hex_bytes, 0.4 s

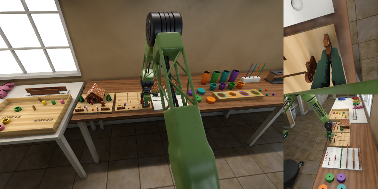R 36 728 818, 0 100 0, 11 0 -99, 6. Base. Camera 757, 0 60 80, 100 0 0

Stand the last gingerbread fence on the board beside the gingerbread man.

7F87F3824800800800FEC800800800
